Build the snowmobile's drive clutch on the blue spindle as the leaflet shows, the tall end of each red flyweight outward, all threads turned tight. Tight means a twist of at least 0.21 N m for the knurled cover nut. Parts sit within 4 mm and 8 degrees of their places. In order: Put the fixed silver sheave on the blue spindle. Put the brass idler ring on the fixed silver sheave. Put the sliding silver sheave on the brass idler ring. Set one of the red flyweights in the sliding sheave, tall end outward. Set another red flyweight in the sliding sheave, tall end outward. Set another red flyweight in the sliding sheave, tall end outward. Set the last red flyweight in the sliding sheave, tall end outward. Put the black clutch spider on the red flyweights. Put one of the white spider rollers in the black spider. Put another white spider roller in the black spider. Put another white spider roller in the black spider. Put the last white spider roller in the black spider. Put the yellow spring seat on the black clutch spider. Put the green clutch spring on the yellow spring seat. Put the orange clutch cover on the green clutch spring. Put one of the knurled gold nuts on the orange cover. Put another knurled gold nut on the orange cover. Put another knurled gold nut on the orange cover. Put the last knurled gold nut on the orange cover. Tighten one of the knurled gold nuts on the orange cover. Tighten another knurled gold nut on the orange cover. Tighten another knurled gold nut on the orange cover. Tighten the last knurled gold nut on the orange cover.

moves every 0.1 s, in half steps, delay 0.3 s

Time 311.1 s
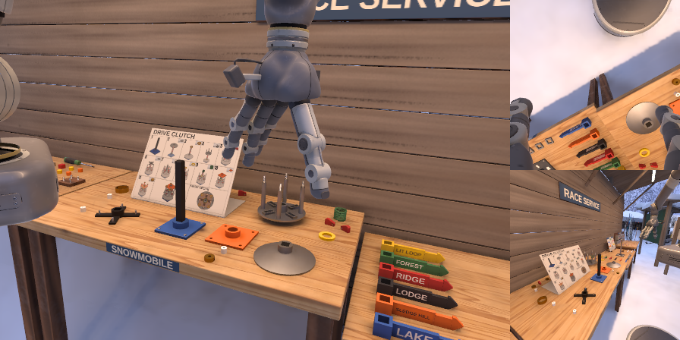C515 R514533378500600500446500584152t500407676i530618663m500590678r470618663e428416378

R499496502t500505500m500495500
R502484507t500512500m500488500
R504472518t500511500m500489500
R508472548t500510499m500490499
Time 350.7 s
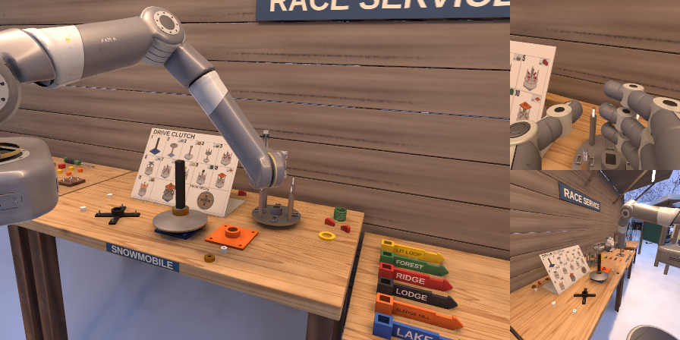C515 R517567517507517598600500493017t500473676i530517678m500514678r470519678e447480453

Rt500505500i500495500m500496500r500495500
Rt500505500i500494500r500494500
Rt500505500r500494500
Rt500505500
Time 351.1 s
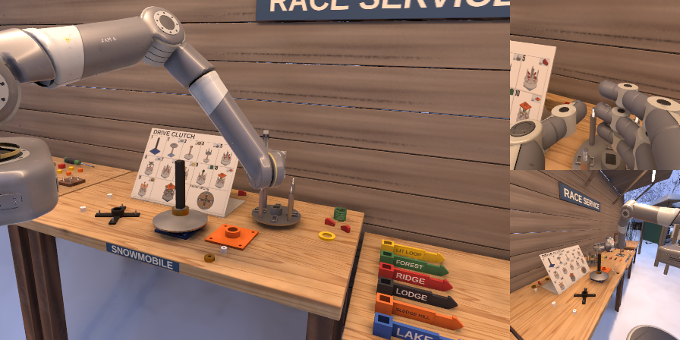C515 R517567517507517598600500493006t500479676i530511678m500508678r470513678e447480453

Rt500501500i500507500m500509500r500506500
Rt500491500i500510499m500509499r500514500
Rt500482500i500516499m500516499r500522500
Rt500475500i500521500m500521500r500526500
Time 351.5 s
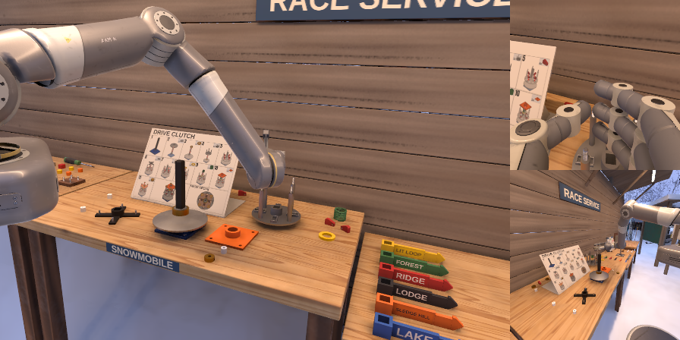C515 R517567517507517598600500493001t500484676i530509678m500509678r470509678e447480453

Rt500480500i500525501m500526501r500527500
Rt500476501i500530501m500531501r500521501
Rt500472500i500534500m500534500r500526500
Rt500466499i500531500m500528499r500527500
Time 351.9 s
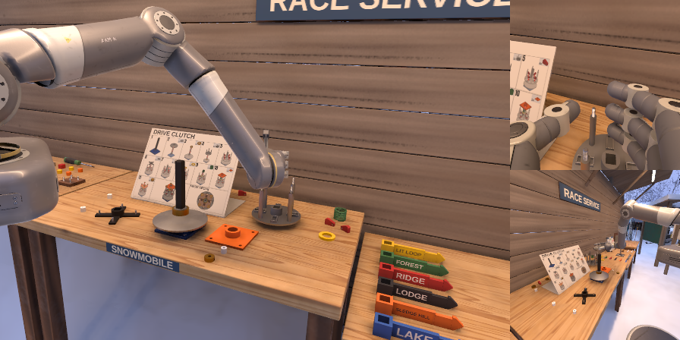C515 R517567517507517598600500493053t500459676i530536678m500536678r470541679e447480453

Rt500467499i500531499m500529499r500527499
Rt500469499i500523500m500527500r500526500
Rt500473495i500523495m500530494r500526495
Rt500475489i500522491m500527488r500528488
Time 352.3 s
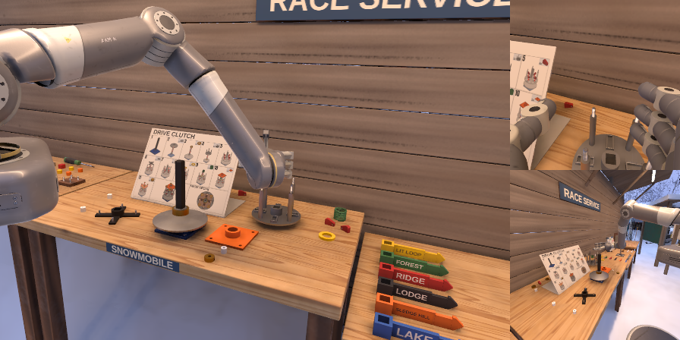C515 R517567517507517598600500493119t500427677i530572679m500570678r470570679e447480453

Rt500475483i500529484m500521488r500523487
Rt500480485i500525485m500518489r500520489
Rt500484488m500514491r500516490
hold
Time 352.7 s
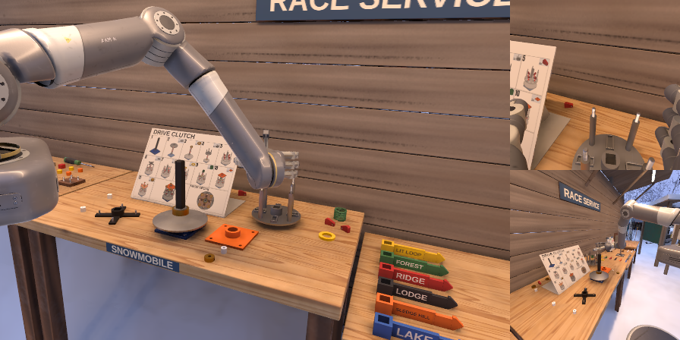C515 R517567517507517598600500493152t500396669i530602670m500605669r470603670e447480453

Rt500495495
R499496497t500501500i500499501m500499500r500499500
R499484485t500501501
R497466467
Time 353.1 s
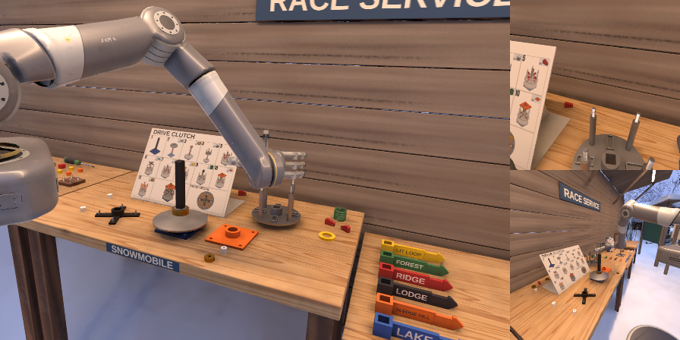C515 R517567517507517598600500493152t500381657i530617661m500618661r470618661e447480453

R496444447
R492430433
R488420423e490428469
R483414419e486422463
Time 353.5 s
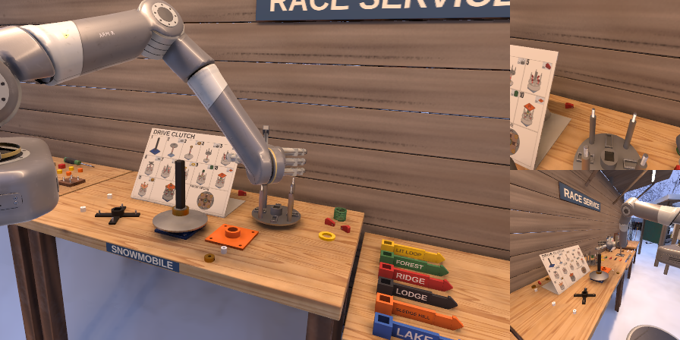C515 R517560510508517598600500492152t500382658i530616662m500615662r470616662e447473450

R473410422e482418457
R465410426
R451412437
R436416449
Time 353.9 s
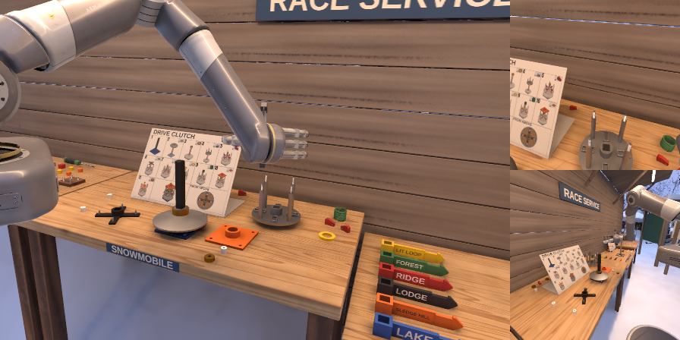C515 R513541492508517598600500492152t500382658i530616662m500615662r470616662e443456442

R420430475
R415448501e427440467
R440474525
R471494538
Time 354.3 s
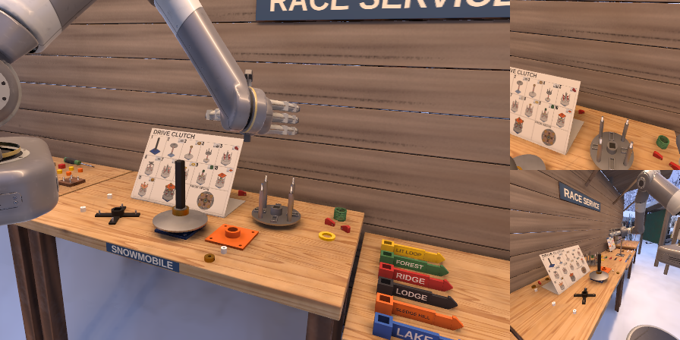C515 R499523481508517598600500492152t500382658i530616662m500615662r470616662e432436430

R494500528
R499500508
hold
hold
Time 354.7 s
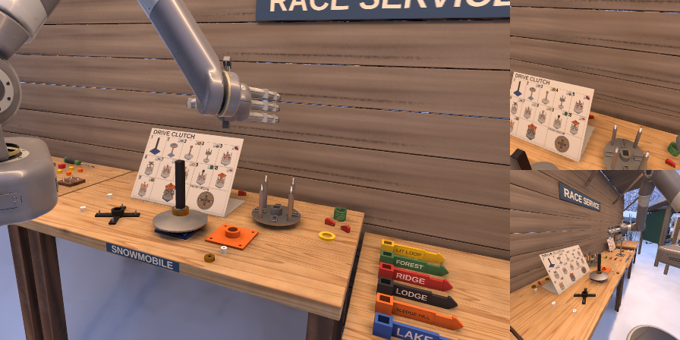C515 R491520487507517598600500493152t500382658i530616662m500615662r470616662e423432430

hold
B500500493
B500500480
B500500466
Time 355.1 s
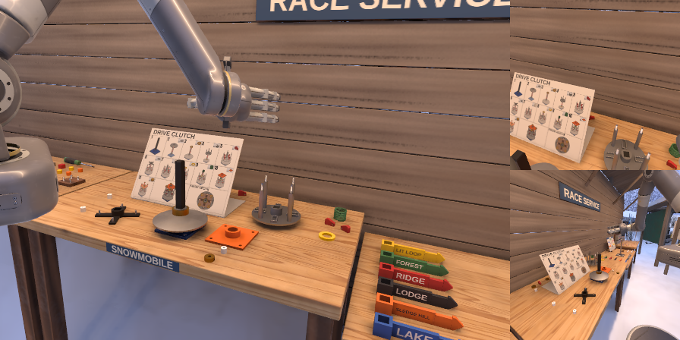C515 R491520487507517598600500493152t500382658i530616662m500615662r470616662e423432430

R503500497 B500500454
R503500497 B500500443
B500500435
R501500498500502500500 B500500431
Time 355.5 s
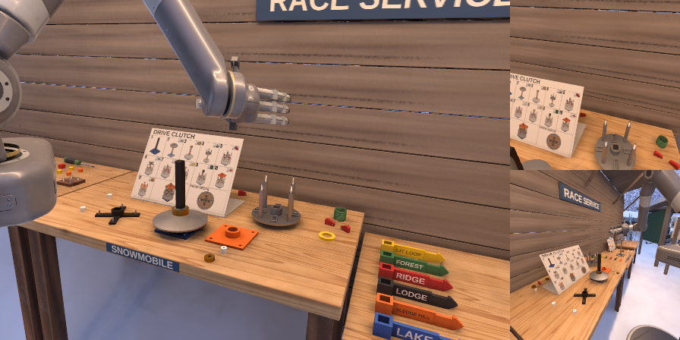C515 R502520476516517597599500483152t500382658i530616662m500615662r470616662e429432426

R501500498 B500500428
B500500428
B500500431
B500500437
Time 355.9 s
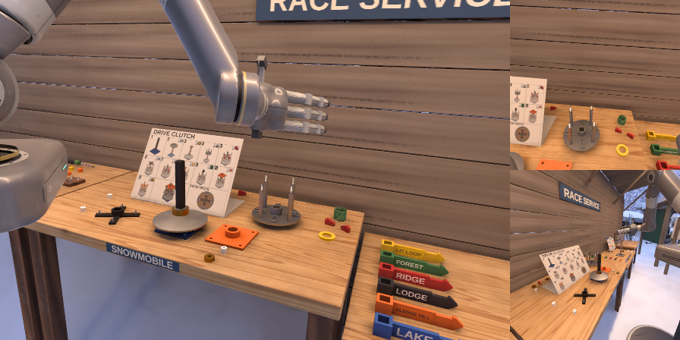C515 R522520448537517591593500462152t500382658i530616662m500615662r470616662e441432415

B500500446
B500500457
R499500504 B500500469
B500500482
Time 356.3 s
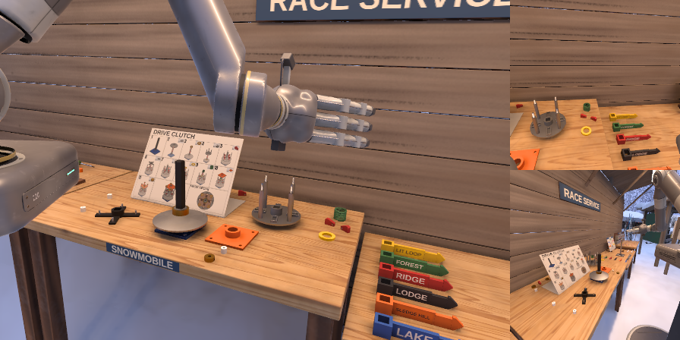C515 R536520419554517582583500445152t500382658i530616662m500615662r470616662e449432403

B502500494
R499500504500498500500 B509500500
B520500501
B532500500
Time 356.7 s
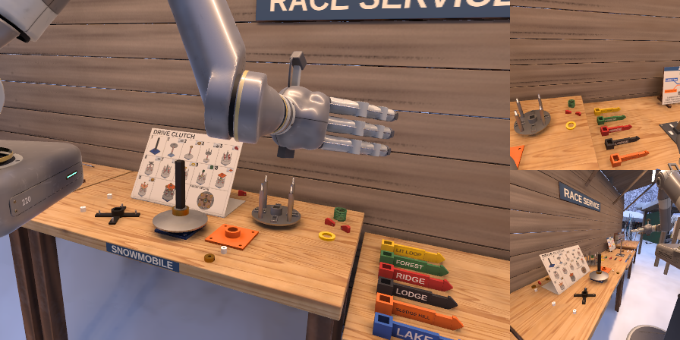C515 R539520410559517579580500440152t500382658i530616662m500615662r470616662e451432399

R505502498 B542500500
B550500500
B557500500
B561500500
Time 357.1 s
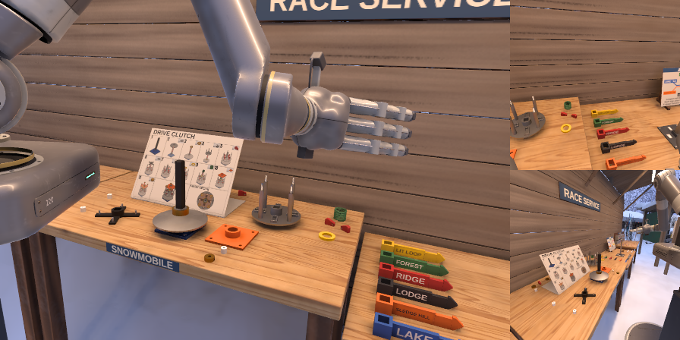C515 R552520411559517579580500440152t500382658i530616662m500615662r470616662e464432399

B563500500
B564500500
B562500500
B557500500
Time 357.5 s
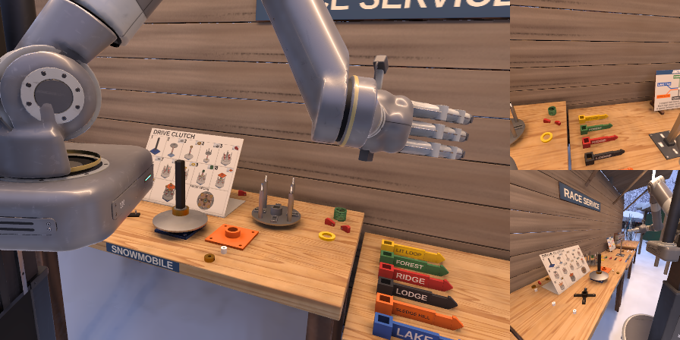C515 R579520411559517579580500440152t500382658i530616662m500615662r470616662e491432399

B550500500
B542500500
B532500500
B521500500
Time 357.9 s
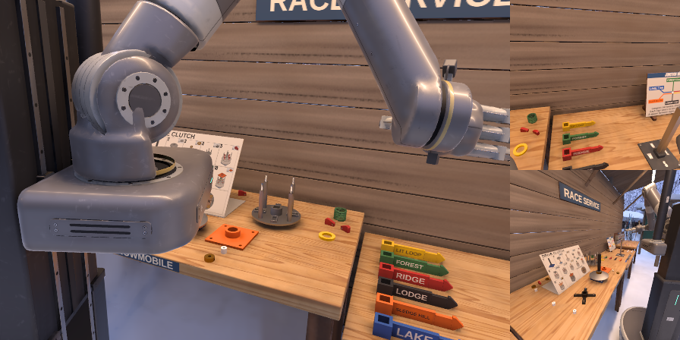C515 R605520411559517579580500440152t500382658i530616662m500615662r470616662e517432399

R496498501 B509500500
B502500507
B499500521
R499500502 B500500538
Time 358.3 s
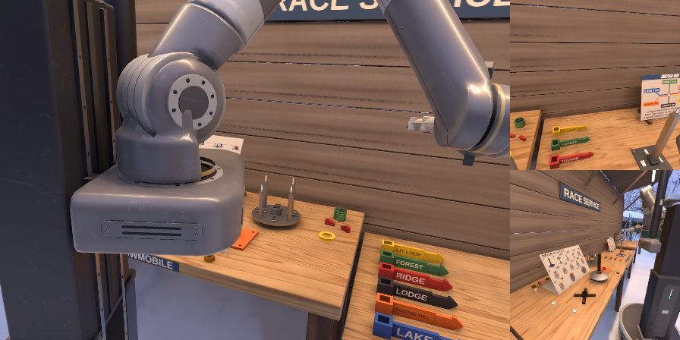C515 R615520411559517579580500441152t500382658i530616662m500615662r470616662e527432399

R501500504 B500500551
R499500504 B500500561
B500500566
B500500565
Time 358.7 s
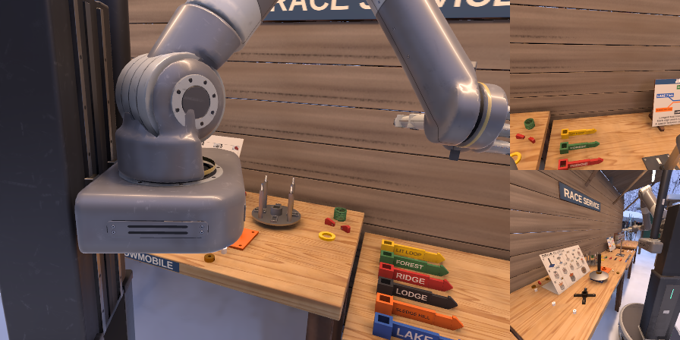C515 R609520427550517585586500449152t500382658i530616662m500615662r470616662e523432406

B500500560
B500500550
B500500537
B500500521
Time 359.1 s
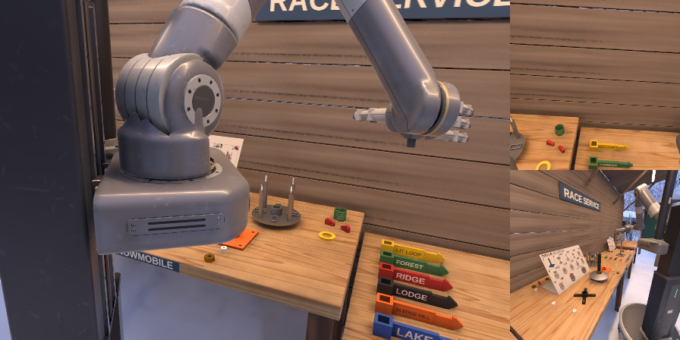C515 R594520456532517593594500467152t500382658i530616662m500615662r470616662e514432418

hold
R503500497
hold
hold
